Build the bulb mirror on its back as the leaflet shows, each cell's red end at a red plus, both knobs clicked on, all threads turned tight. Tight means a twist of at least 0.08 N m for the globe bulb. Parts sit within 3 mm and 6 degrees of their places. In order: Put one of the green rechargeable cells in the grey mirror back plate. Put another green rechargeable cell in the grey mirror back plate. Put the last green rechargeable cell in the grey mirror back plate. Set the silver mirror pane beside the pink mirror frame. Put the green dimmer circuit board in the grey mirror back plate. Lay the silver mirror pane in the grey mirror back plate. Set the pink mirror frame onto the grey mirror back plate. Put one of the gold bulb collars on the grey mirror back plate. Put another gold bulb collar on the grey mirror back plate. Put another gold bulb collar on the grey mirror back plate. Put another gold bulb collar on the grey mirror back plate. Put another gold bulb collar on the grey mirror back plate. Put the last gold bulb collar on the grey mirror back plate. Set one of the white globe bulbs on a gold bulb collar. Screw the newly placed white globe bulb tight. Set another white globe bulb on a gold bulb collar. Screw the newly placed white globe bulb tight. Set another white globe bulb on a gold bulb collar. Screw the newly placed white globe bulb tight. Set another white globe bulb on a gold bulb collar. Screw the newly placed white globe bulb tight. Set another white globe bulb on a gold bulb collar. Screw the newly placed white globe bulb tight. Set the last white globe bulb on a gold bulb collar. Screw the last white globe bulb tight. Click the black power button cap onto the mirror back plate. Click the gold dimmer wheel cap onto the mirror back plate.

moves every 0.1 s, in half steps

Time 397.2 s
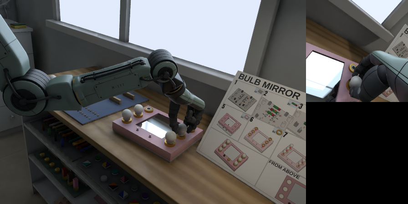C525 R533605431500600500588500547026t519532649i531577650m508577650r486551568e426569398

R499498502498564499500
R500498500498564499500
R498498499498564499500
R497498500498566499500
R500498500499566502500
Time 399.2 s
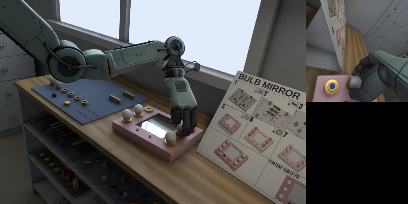C525 R532605431500600500526500403032t519529648i531580649m508581650r486550568e443554421

Rt500497500i500504500m500505500r500499506
Rr500499506
Rt500499500i500503500r500499507
Rr500499506
Rr500499505
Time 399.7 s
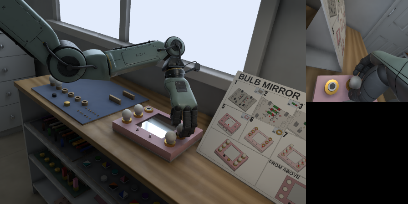C525 R532605431500600500526500403040t519526648i531585650m508586650r487549578e443554421

R500500500500476500500
R500500500500442500500
R498500499500426500500
R498500499500424500500
R498502499500426500500
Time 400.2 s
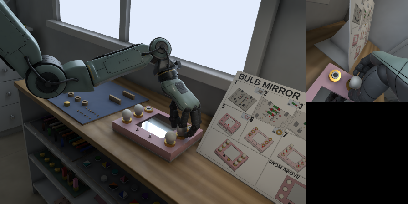C525 R532605431499600500575500434040t519526648i531586650m508586650r487548579e432563414

R500502500500426500500
R500500500501428498500
R498500499501432498500
R498500499501434498500
R498500499500434500500
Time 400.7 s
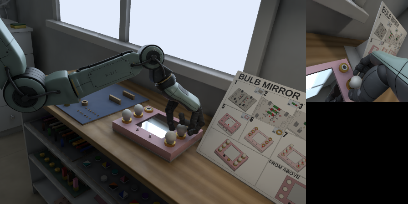C525 R532605431500600499600500495040t519526648i531586650m508586650r487548579e423569404

R501500498500436500500
R501502498503436500500
R498500499503436500500
R498500499502434501500
R500500500502434501500
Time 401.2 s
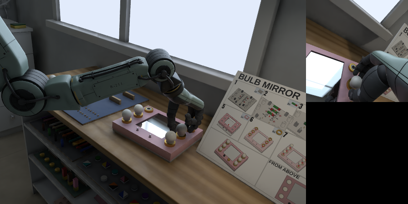C525 R532605431500600499584500555040t519526648i531586650m508586650r487548579e426569399

R503500500502434501500
R501500498502432501500
R500500500502430501500
R500500500500428503500
R500498500500426503500
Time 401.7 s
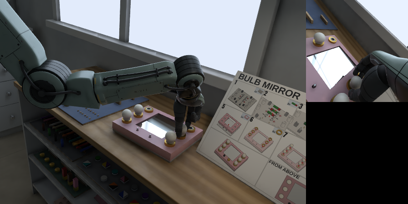C525 R533606431501600499531501595040t519526648i531586650m508586650r487548579e441561395

R501498498502424501500
R498498499502430501500
R498498499500438503500
R500498500499444502500
R502498501499448502500
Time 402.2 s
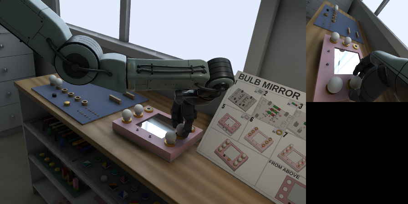C525 R533606431501600500470501595040t519526648i531586650m508586650r487548579e459544397

R499498502499460502500
R500498500500482500500
hold
hold
Rt500503500i500497500m500496499
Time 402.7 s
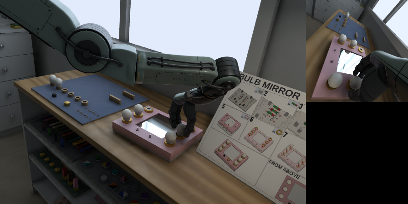C525 R533605431500600500458501591040t519527648i531586650m508586650r487548579e465537398

Rt500505500i500496500m500494499
Ri500496500
Rt500504500i500496500m501496500
Rt500499500i500496500m501496500
Ri500496500
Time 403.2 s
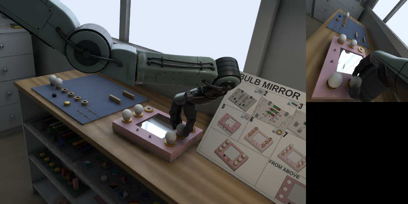C525 R533605431500600500458501591030t519530649i531579650m509578650r487548579e465537398

Ri500496500m500501500
Ri500495500
Rt501504500i500499500m499499500
Rt501508499i499498499m499496499r500500498
Rt501507499m500496499r500500496
Ri499497499
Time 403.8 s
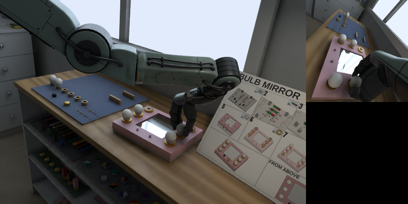C525 R533606431500600499458501591027t520532649i531578650m508578649r487548576e465537398

R500500500500512500500t500507499i499496499m500496499r500500496
R499498502500534500500t500508498r500500497
R499498502500548500500r500500497
R500500500500552500500t501510498i500494499m500494499r500501497
R500500500501558498500t501512497i500493498m500493498r500501497
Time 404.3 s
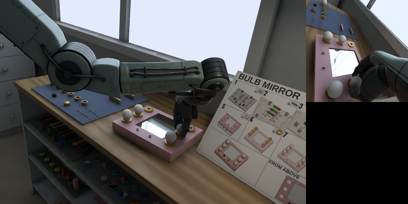C525 R533606431500600499495501600026t519532648i531577650m508577650r487549571e455548396

R500498500501568498500t501513497r500501497
R498500499500574500500t501514497i499493498m500493497r500501497
R497500500500574500500r500501498
R499498502500572497500t501513497r500502498
R499498502500570497500
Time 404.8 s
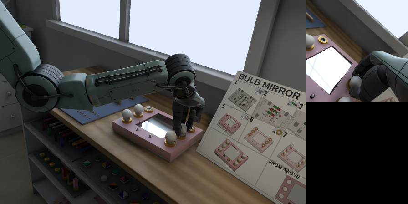C525 R533606431500600500561500579026t519532648i531576650m509577650r486551568e436564396

R500498500500568500500
R500498500500566500500
R499498502498564499500
R499498502498564499500
R499498502498564499500
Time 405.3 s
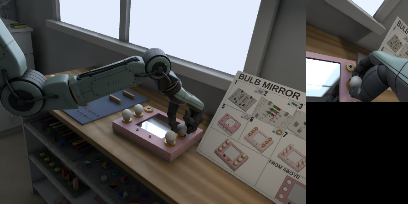C525 R533606431500600500596500527026t519532648i531576650m509578650r486552567e424569400

R500498500498564499500
R500498500498564499500
R499498502497566500500
R499498502499566502500
R499498502500566500500
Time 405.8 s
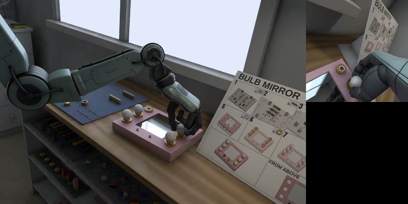C525 R533606431500600501593500464026t519532648i531576650m509578650r486552567e424569406

R499498502497568500500
R499498502497572500500t503513497m499492497
R500498500499574502500
R500498500499576502500
R499496502499578502500
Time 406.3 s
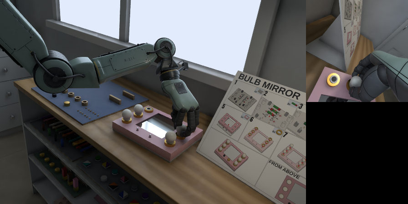C525 R533606431501600500547499412025t520532649i531577650m508577650r486552567e435560417

R499496502499566502500t501508498i499496499m500496498
R499498502499534502500t500501500i500499500m500499500
Rt500499500i500501500m500501500
hold
R500500500500500503500t500499500i500501500m500501500
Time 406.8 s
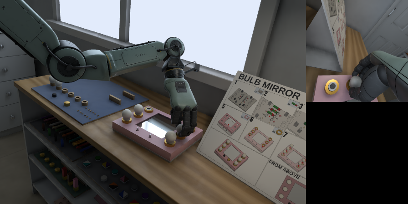C525 R533606431501600499526499404029t520531649i532578650m508579650r486552567e443554421

Rt500499500
Rt500496500i500504500m500504500
Rt500499500i500501500m500501500
Rt500497500i500504500m500504500r500499501
Rt500498500i500505500m500504500r500498506
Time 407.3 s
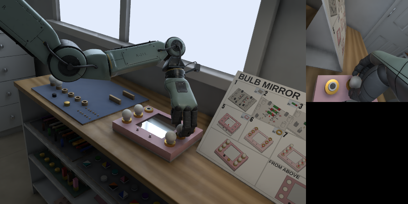C525 R533606431500600500526500403035t519528649i532582650m508583650r487551568e443553421

Ri499505500
Rr500499506
Rr500499506
R500500500500496500500r500499506
R500500500500470500500
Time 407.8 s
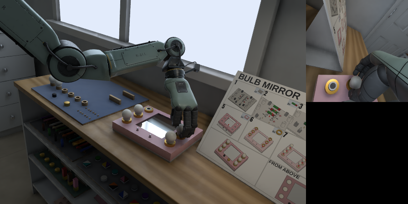C525 R533606431500600500531500405040t519526649i531586650m508585650r487549578e443553421

R500500500500438500500
R498500499500424500500r500500501
R497498497501424498500
R498500499501426498500
R500502500500428500500
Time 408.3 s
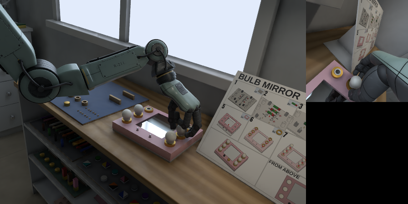C525 R532606431499600499585500447040t519526649i531586650m508585650r487549580e428566411

R500500500500430500500
R500498500501432498500
R500500500501434498500
R498500499503436500500
R501500498503436500500
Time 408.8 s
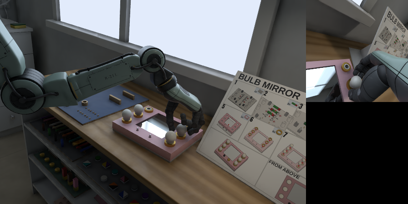C525 R532606431500600499600500509040t519526649i531586650m508585650r487549580e422570403

R501500498502434501500
R500500500502434501500
R500500500503436500500
R501500498502436501500
R501500498502434501500
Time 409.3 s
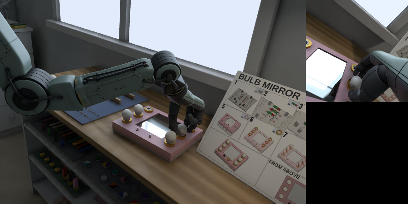C525 R532606431500600499575501567040t519526649i531586650m508585650r487549580e429568398

R500500500502432501500
R500500500502430501500
R500498500502428501500
R501498498500426503500
R500498500500424503500
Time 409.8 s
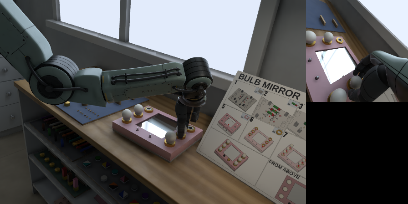C525 R533606431501600499514501599040t519526649i531586650m508586650r487549580e445557395

R500498500500430503500
R500498500500442503500
R500496500499448502500
R500498500500448500500
R499498502500462500500
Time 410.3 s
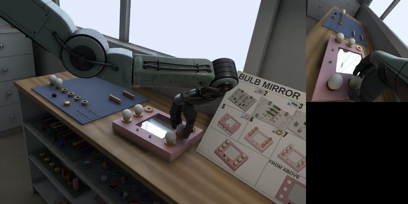C525 R533606431501600500461500592040t519526649i531586650m508586650r487549580e463540397

R499498502499484502500
hold
Rt500501500i500499500m500499500
Rt500504500i500495500m500495500
Rt500505500i500494500m500494500
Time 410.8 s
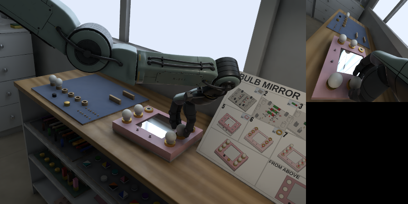C525 R532606431500600499457501590035t519528649i531583650m508583650r487549580e465537398

Rt500505500i500494500m500494500
Rt500504500i500494500m500494500
Rt500499500i500494500m500494500
Ri500494500m500499500
Rt500505499i500498499m500498499
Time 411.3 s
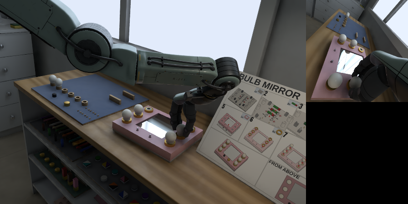C525 R532606431500600499457501590029t519529649i531576651m508577651r487549580e465537398

Rt501512498i499497499m500496498r500500497
Rt501516497i499496498m500494497r500500496
Rt501511498m500495498
R500500500500514500500t501511497i499494498m500494498r500500497
R500498500500536500500r500500497
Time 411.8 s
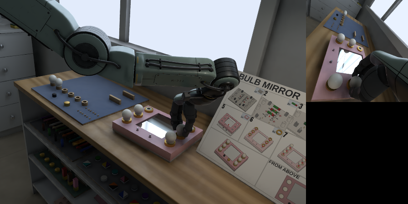C525 R533606431500600499465501594026t519532649i531577650m508577650r487549575e464538398

R498498499501550498500r500500497
R498498499501552498500t501512498r500501497
R500498500500558500500t502513497i499493498m499493497r500501497
R500498500500568500500t502515497m499492497r500501497
R498498499501572498500i499492498r500501497
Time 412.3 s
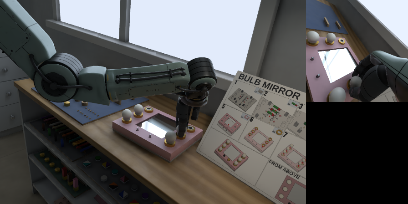C525 R533606431499600499523501597025t519532649i531577650m508577650r487550570e448556395

R498498499501572498500
R500498500498572499500r500501498
R499498502498572499500
R499498502500570497500
R500498500500566497500
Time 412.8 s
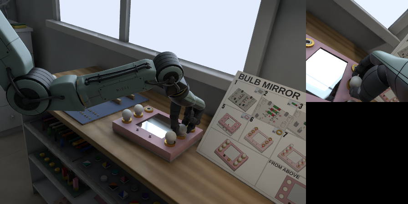C525 R533606431500600500580500560025t519533649i531577650m508577650r487551568e430567397

R500498500498564499500
R500498500498564499500
R500498500498564499500
R499498502498562499500
R499498502498562499500
